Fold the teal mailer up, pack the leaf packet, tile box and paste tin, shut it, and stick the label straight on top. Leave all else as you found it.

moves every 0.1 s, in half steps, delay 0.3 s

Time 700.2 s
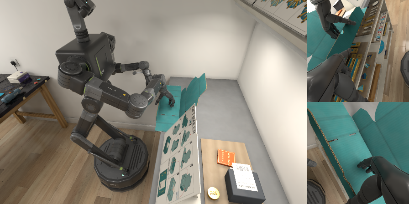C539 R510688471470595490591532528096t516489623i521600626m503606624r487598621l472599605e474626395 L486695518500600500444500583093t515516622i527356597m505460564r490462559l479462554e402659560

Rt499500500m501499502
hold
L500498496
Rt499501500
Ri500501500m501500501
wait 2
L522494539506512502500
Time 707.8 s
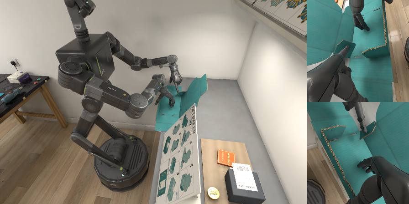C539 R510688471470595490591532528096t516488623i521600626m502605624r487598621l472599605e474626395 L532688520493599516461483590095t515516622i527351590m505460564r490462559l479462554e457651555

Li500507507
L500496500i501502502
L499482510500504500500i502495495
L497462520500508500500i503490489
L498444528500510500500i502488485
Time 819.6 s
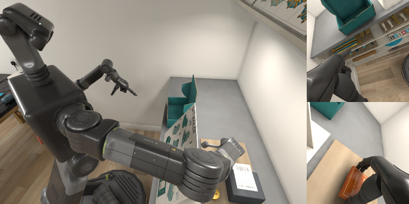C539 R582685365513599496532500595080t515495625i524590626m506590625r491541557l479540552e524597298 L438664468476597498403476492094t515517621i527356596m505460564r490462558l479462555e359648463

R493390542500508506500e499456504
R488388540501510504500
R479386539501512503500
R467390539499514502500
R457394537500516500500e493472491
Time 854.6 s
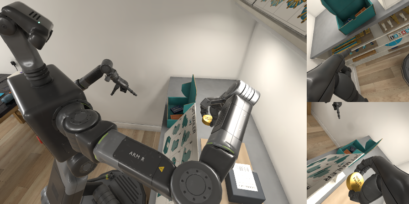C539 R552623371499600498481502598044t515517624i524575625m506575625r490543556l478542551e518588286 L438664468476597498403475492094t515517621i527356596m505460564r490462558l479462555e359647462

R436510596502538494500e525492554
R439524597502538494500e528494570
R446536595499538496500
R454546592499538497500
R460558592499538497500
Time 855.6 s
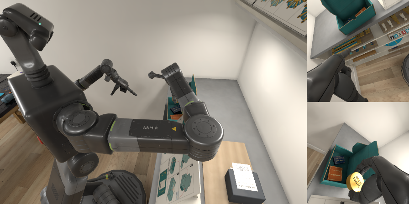C539 R525632418507600496541501591044t515517624i524575625m506575625r490543556l478542551e529588320 L438664468476597498403476492094t515517621i527356596m505460564r490462558l479462555e359648463

R512594555499538497500e481542589
R523598542499538497500
R535596521499538497500
R542588507499536496500
R531556496501522496500
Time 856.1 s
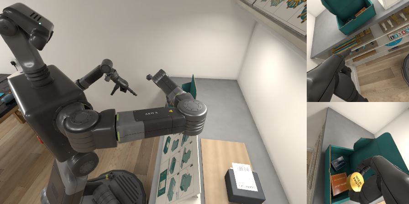C539 R523654436507599492568501573044t515517624i524575625m506575625r490543556l478542551e527597346 L438664469476597498403476492094t515517621i527356596m505460564r490462558l479462555e359648463

R512520496
hold
hold
hold
hold
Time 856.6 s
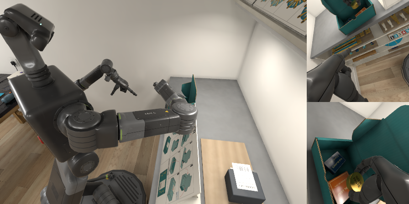C539 R530671439507599490583500555044t515517624i524575625m506575625r490543556l478542551e523606354 L438664469476597498403476492094t515517621i527356596m505460564r490462558l479462555e359648463

hold
R501498496
hold
R499498496
hold
hold
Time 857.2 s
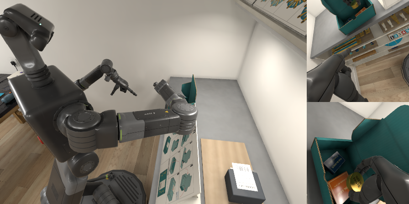C539 R531671439507599490583500555044t515517624i524575625m506575625r490543556l478542551e523606354 L438664469476597498403476492094t515517621i527356596m505460564r490462558l479462555e359648463

hold
R505522498
R512544496
R510554495e492522505
R505548498e491518507
R501546498
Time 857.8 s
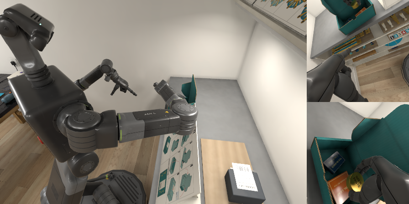C539 R531673439507599490583500555044t515517624i524575625m506575625r490543556l478542551e523607354 L438664469476597498403476492094t515517621i527356596m505460564r490462558l479462555e359648463

R499542497
R499528497
R499516497
R501508498
R501506498
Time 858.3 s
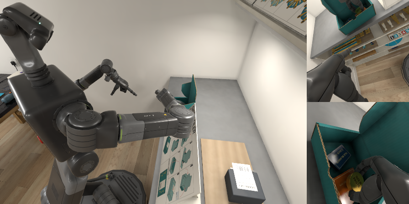C539 R532686439507599490583500555044t515517624i524575625m506575625r490543556l478542551e521613355 L438664469476597498403476492094t515517621i527356596m505460564r490462558l479462555e359648463

hold
R498500499
hold
hold
R499498497
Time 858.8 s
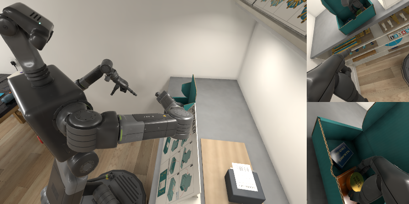C539 R533689439507599490583500555044t515517624i524575625m506575625r490543556l478542551e520615355 L438664469476597498403476492094t515517621i527356596m505460564r490462558l479462555e359648463

hold
hold
R499498497
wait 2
R499498497t500507499i500496499m500497499
Rt500501500i500499500m500499500
Rt500499500i500501500m500501500
Rt500499500i500502500m500502500
Rt500498500i500503500m500503500
Rt500498500i500503500m500503500
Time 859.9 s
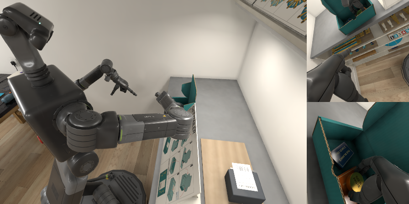C539 R532689439507599490583500555045t515515624i524576625m506576626r490543556l478542551e520615355 L438664469476597498403476492094t515517621i527356596m505460564r490462558l479462555e359648463

Rt500493500i500507500m500508500r500498504l500499503
Rt500494500i500507500
Rt500496500r500498507l501498506
Rl501499503
Rr500500504l500500503
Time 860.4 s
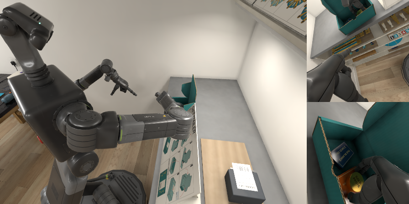C539 R532689439507599490583500555057t515510624i524582625m506583626r490542558l478541552e520615355 L438664469476597498403476492094t515517621i527356596m505460564r490462558l479462555e359648463

Rr500500502l500500502
Rr500500502
Rl501500502
Rr500500501
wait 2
R499468497 L483496500501500496500t500492503i496527523m500491538r499497535l502503524
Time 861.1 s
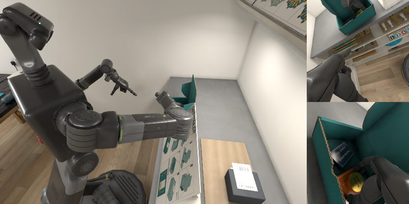C539 R532689439507599490583500555063t515508624i524585625m506585626r490540566l479540559e520615355 L438664469476597498403476492094t515517621i527356596m505460564r490462558l479462555e359648463

R499438497 L467492503500500494500t500495502i494535527m499444562r497462563l498482550
R501420498e515460493 L458490504501500492500t500497501m503435551r495430555l493441546
R496422499e514458497 L458490504502500490500i498516508m500453518r498437524l492438522
R485420501e510460502 L461492503502500490500m497478500r500468500l496460499
R472418501501502498500e507462505 L460492505501500492500r501490498l499484495
R466418500501504496500 L460492505501500492500l500493497
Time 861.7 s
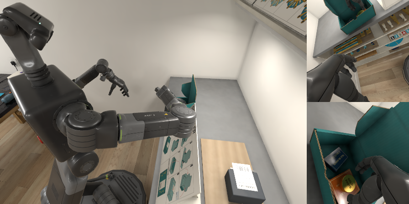C539 R532678438507599490583500555063t515508624i524585625m506585626r490540566l479540559e522610353 L432663469480598498402480491096t515512623i521389622m507407626r486412624l474425610e352647462

R466418500502506494500 L458492504501500492500l500495497
R466416500505506493500 L459492502501500492500
R470420500505506493500 L463492503501500492500
R481446500 L476494502
R492480497501502498500
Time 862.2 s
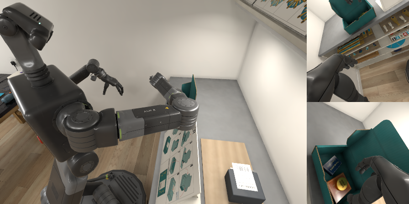C539 R525658439510599491585496553063t515508624i524585625m506585626r490540566l479540559e524601354 L422661471488599499401488491096t515512623i521394624m504394625r487393622l472398604e337644458

hold
R503500499
hold
hold
L499496496
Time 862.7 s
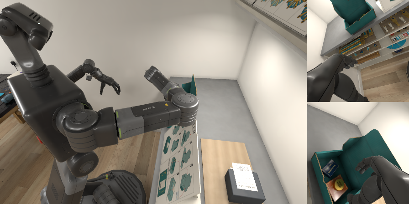C539 R522649439512599493586493551063t515508624i524585625m506585626r490541566l479540559e524597356 L418661472491600499401491491096t515512623i521394624m504394625r487393622l473399604e331643455

L498496493
hold
hold
hold
R496494501
R478478520503494497500
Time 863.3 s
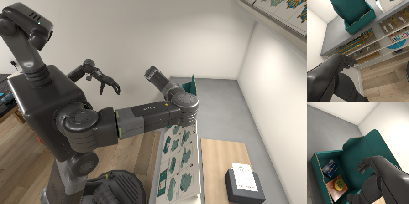C539 R522649439512599493586493551063t515508624i524585625m506585626r490540566l479540559e524597356 L418660471491600499401491491096t515512623i521394624m504394625r487393622l473399604e331643455

R447446551510484491500
R412412579518474485500e473488563
R379386592523470483500l500499500e461492577
R361372590527468484500e450494586
R358372574529470485500e444490584
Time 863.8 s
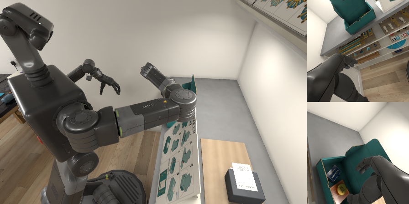C539 R515642447517599499582487556063t515508624i524585625m506585626r490540566l479540559e522596360 L418660471491600499401491491096t515512623i521394624m504394625r487393622l473399604e331643455

R373386552526474488500e446492572
R407416528520482492500e461494548
R449452511511490498500e478494526
R485482501e493500508
hold
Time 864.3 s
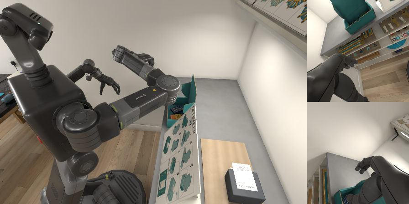C539 R483612467526593525563464569063t515508624i524585625m506585626r490540566l479539559e510593380 L418660471491600499401491491096t515512623i521394624m504394625r487393622l473399604e331643455

hold
hold
hold
R499498497
B500501499
B502504493
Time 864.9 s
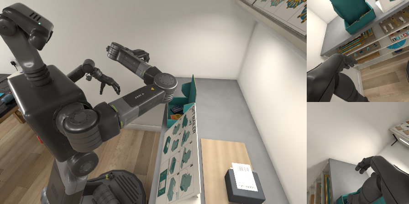C539 R479608468525592529561462570063t515508624i524585625m506585626r490540566l479539559e507593383 L418660471491600499401491491096t515512623i521394624m504394625r487393622l473399604e331643455

B504509484
B507515474
B509520465
B511525456
B513529448
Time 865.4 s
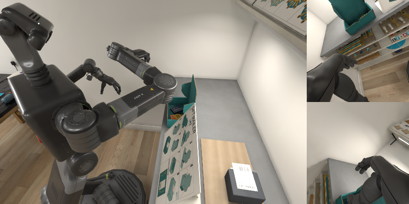C539 R480608467526592529562461568063t515508624i524585625m506585626r490540566l479539559e507593383 L420660472491600500401491494096t515512623i521394624m504394625r487393622l473399604e332643458

B516533441
B518536434
B519539430
B520541426
B522543422
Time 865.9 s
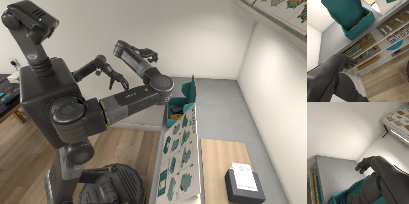C539 R492608468531592523573461556063t515508624i524585625m506585626r490540566l479539559e504593380 L433660483491600501401491511096t515512623i521394624m504394625r487393622l473399604e345643485

B523544419
B522544420
B522544420
B522543421
B521542424
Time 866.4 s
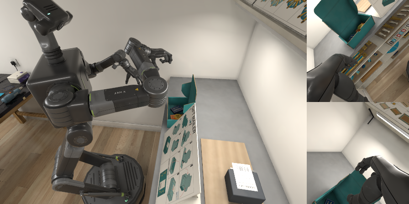C539 R512608464536592514586461533063t515508624i524585625m506585626r490540566l479539559e498593376 L460660496492600503408491539096t515512623i521394624m504394625r487393622l473399604e376643522

B520540427
B519538432
B516533440
B514530447
B512526454
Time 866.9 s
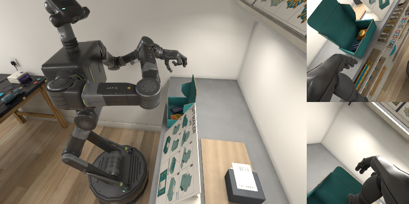C539 R531608454538592503592462507063t515508624i524585625m506585626r490540566l479539559e491593374 L490660499493600506423491564096t515512623i521394624m504394625r487393622l473399604e417643549

B510521462
B507516471
B504511481
B502505490
hold
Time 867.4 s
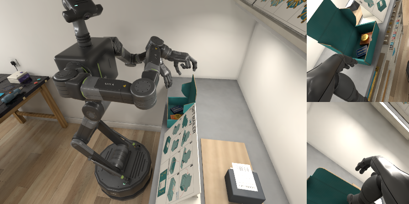C539 R541608445538592495592462489063t515508624i524585625m506585626r490540566l479539559e487593373 L510660497494600507437491577096t515512623i521394624m504394625r487393622l473399604e448643560

hold
hold
hold
hold
hold
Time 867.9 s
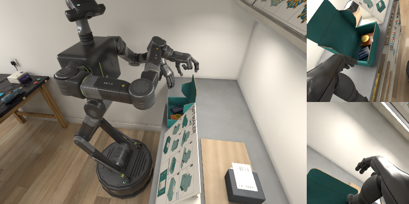C539 R542608443538592494591462485063t515508624i524585625m506585626r490540566l479539559e486593374 L513660496495600507440491580096t515512623i521394624m504394625r487393622l473399604e454643561

hold
hold
R498498497 E503500
E520499
E550498
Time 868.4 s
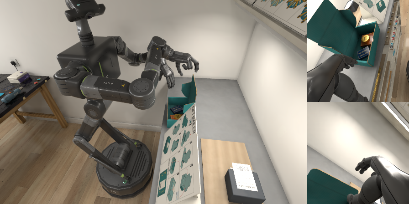C539 R543608443538592494591462485063t515508624i524585625m506585626r490540566l479539559e486593374 L514660496495600507440491580096t515512623i521394624m504394625r487393622l473399604e453643562

E583496
E610495
E623494
E620495
E600496
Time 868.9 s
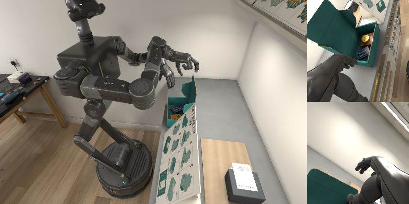C539 R543608443538592494591462485063t515508624i524585625m506585626r490540566l479539559e486593374 L513660496495600507440491580096t515512623i521394624m504394625r487393622l473399604e453643562

E567497
hold
hold
hold
hold
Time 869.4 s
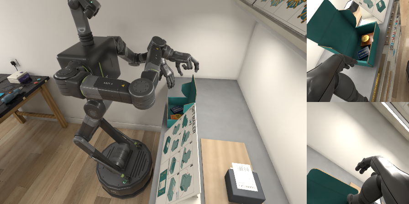C539 R543608443538592494591462485063t515508624i524585625m506585626r490540566l479539559e486593374 L513660496495600507440491580096t515512623i521394624m504394625r487393622l473399604e453643562

hold
hold
Rt500502500i500498500m500499500 L539508511495514505500
Rt500501500i500499500 L578520523489526509500
Rt500512499i499494500m500494499r500500499l500501499 L601526530486532510500
Rt500502500i500497500m500498500r500500501l500501500 L603528530486534510500
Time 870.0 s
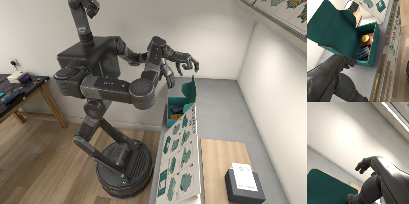C539 R543608443538592494591462485063t515508624i524585625m506585626r490540566l479539559e486593374 L514660496494600507441491580096t515512623i521394624m504394625r487393622l473399604e453643562

Rt500508500i500495500m500495499r500499500 L601526530486534510500e583494453
Rt500499500i500499500m500499500r500500501l500500501 L599526528486534510500
Rt500499500 L592524521488532511500
L587526514489528509500
R499502504 L580530493491524507500
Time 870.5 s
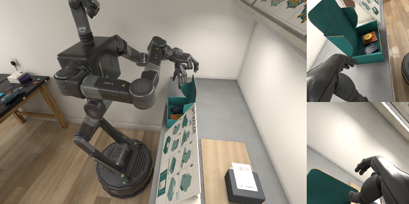C539 R543608443538592494591462485049t515516624i524580625m506580625r490540566l478540559e486593374 L539668504485599498467497594096t515512623i521394624m504394625r487393622l473399604e470641555

R504508515500496500500 L572536461493518505500
R507514521 L554538431498512502500
R507514521500496500500 L532534414
R507514521500496498500 L513528407
R507514521500494498500 L501520405
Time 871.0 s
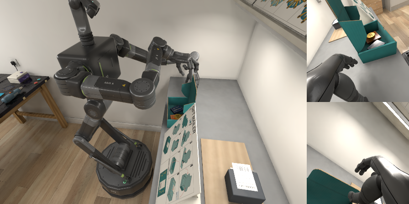C539 R544610445538592494591462487051t515514624i523580625m506580625r490540566l478539560e486593375 L560676501476597493488504599096t515512623i521394624m504394625r487393622l473399604e493633537

R507514523500494500500 L491516408
R509514521500494500500 L484512413
R509514521 L479508432
R509516521502496498500 L475504458
R504510517 L478502481
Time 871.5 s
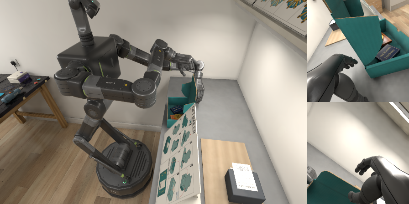C539 R547614451538592496592462491051t515514624i523580625m506580625r490540566l478539560e487595379 L562682478477597494489504599096t515512623i521394624m504394625r487393622l473399604e499634521

R501504506500498500500 L487500494
hold
hold
hold
hold
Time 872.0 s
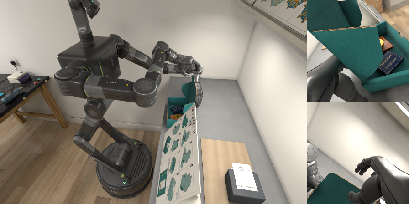C539 R549617455538592497592462493051t515514624i523580625m506580625r490540566l478539560e487597382 L558683470477597494489504599096t515512623i521394624m504394625r487393622l473399604e496639519

hold
R496496497
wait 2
R498500498
R504518499500500498500 L494498499
R510536497e498518500 L490498501
R515548496501500496500e497520495 L488498500
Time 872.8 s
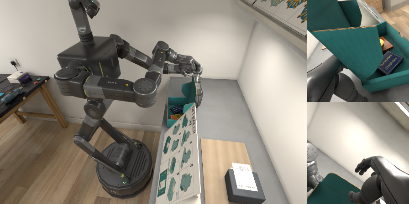C539 R549617455538592497592462493051t515514624i523580625m506580625r490540566l478539560e487597382 L558683470477597494489504599096t515512623i521394624m504394625r487393622l473399604e496639519

R515548496 L490496501
R515542496 L492496499
R512538498
R508522497
hold
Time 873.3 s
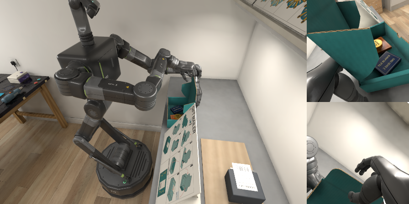C539 R552627455540592497591460493051t515514624i523580625m506580625r490540566l478539560e487601382 L556683471477597494489504599096t515512623i521394624m504394625r487393622l473399604e495640520

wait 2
Rt500505500i500495500m500495500
hold
Ri500495500m500495500
Rt500504500i500495500m500495500
Ri500496500m500496500
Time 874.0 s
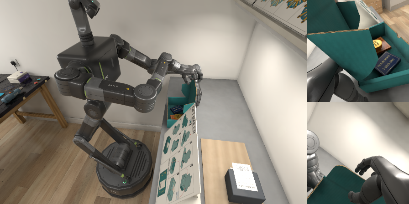C539 R554631454540592497591460493049t515515624i523579625m506579625r490540566l478539560e486604382 L556683471477597494489504599096t515512623i521394624m504394625r487393622l473399604e495640521

Rt500504500i500496500m500496500
Rt500504500i500496500m500496500
Rt500504500i500496500m500496500
Rt500504500i500496500m500496500
Rt500504500i500496500m500496500
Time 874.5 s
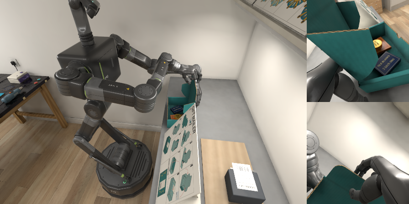C539 R554631454540592497591460493035t515521624i523571625m506571625r490540566l478539560e486604382 L556683471477597494489504599096t515512623i521394624m504394625r487393622l473399604e495640521

Rt500504500i500496500m500496500
Rt500504500i500496500m500495500
Rt500504500i500496500m500496500
Rt500504500i500496500m500495500
Rt500504500i500495500m500495500
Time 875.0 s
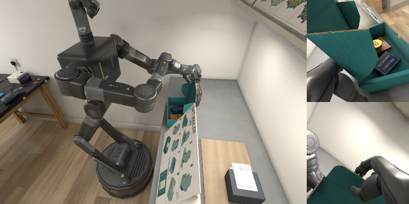C539 R554631454540592497591460493022t515527624i523564625m506565625r490540566l478539560e486604382 L556683471477597494489504599096t515512623i521394624m504394625r487393622l473399604e495640521

Rt499504500i500495500m500495500
Rt499504500i500495500m500495500
Rt500505500i500495500m500495500
Rt500505500i500495500m500495500
Rt500505500i500496500
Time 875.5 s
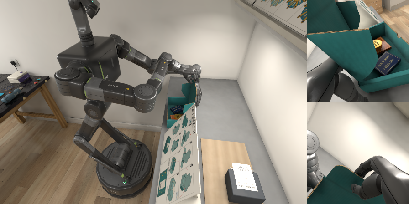C539 R554631454540592497591460493009t515533624i524557625m506557625r490540566l478539560e486604382 L556683471477597494489504599096t515512623i521394624m504394625r487393622l473399604e495640521

Rt502515494i498493497m499493496r500500498l501500499
Rt504531484i496485492m499487491r500500497l501500497
Rt506542474i495480488m498481487r500500497
Rt506539476i495481490r500500497l501500497
R492498499499500490500i495480490r500500497
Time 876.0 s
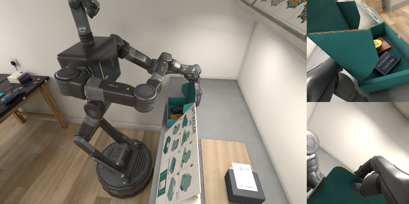C539 R554631455540592497591460493000t515537625i524552626m506552626r490540566l479539560e486604382 L556683471477597494489504599096t515512623i521394624m504394625r487393622l473399604e495640521

R482498500497500477500t506538478r500500497l500500498
R474502500496500467500t506537478i495479489r500500497l500500498
R474504500497500461500
R476506501497500461500r500501497l500501498e495520495
R478506501497500461500e496516499
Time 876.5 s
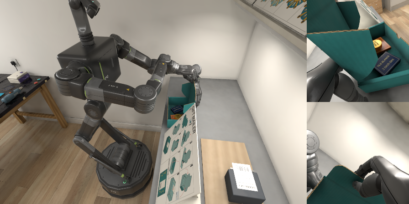C539 R553631455546589496588454493000t515540623i523552625m507552625r490540561l479540555e486605381 L556683471477597494489504599096t515512623i521394624m504394625r487393622l473399604e495640521

R480508499497500461500e495518503
R480510501497500461500r499501499l500501498e495522507 Li501501500
R480512499497500461500e494526511
R482514500495500461500e494526513
R484516500495500461500m498480487r500501499e496526518
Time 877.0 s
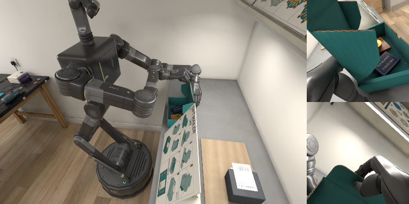C539 R549632455572569495569428495000t515540623i523552625m507552625r490541557l479541553e484610380 L556683471477597494489504599096t515512623i520394624m504394625r487393622l473399604e495640521

R484520500497500461500e491534519
R484524498497500461500e484548516 Li502500500
R486530498497502463500e477560517
R486534498497502463500e473564520
R488540498495500463500e471564522 Li501501500
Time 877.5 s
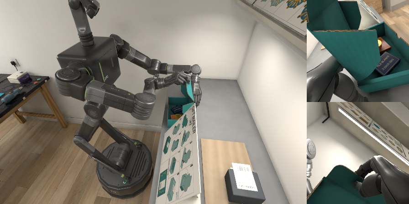C539 R545635455591542493542409497000t515540623i523552625m506552625r490542556l478541551e483617383 L556684471477597494489504599096t515512623i520394624m504394625r487393622l473399604e495640521

R494542497495500463500e468560526 Li501503501
R498544498497502465500e467558532 Li501504501
R503542496496502467500e468554538 Li501506502
R506542497498502471500e468550542 Li501507502
R506534497497500479500e475536535 Li501508503
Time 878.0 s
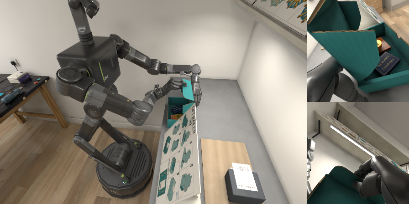C539 R542640456599510493510400499000t515541623i523552625m506552625r490542556l478541551e477631387 L556683471477597494488504599096t515512623i521395624m504394625r487393622l473399604e495640520

Re485518520 Li501508502
Li501508502
hold
Li502505501
hold
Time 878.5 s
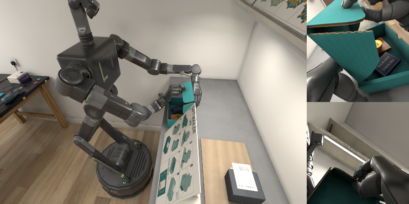C539 R542647456599486493486401501000t515540623i523552625m506552624r490542556l478541551e470641395 L556683470477597493488504599096t515512623i521399626m504394625r487393622l473399604e495640520

Li502505501
hold
Li502506501
R501504496501502508500t503524489i497488494m499488493
R498490498501502520500t500504499i500498499m500498499e496506469 Li501506502
R495476495502502531500t501499500i501501500m501500500e492508453
R493466495503502535500i501502500m503501500e487510450 Li501506501
R490462497503500535500t501499499i500502500m501502500e488508458
